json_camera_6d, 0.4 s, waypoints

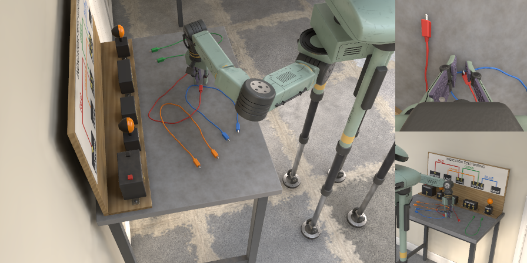R 15 -201 1576, 8 53 85, 90 33 -29, 19. Base. Camera 1963, -3 -63 -78
{"arm": {"position": [0.015, -0.201, 1.576], "rotation": [0.432, -0.785, 0.444, 0.898, 0.328, -0.294], "gripper": 0.019}, "base": [0.000, 0.000, 0.000]}

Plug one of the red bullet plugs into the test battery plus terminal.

{"arm": {"position": [0.015, -0.198, 1.578], "rotation": [0.429, -0.786, 0.446, 0.899, 0.322, -0.298], "gripper": 0.000}, "base": [0.000, 0.000, 0.000]}
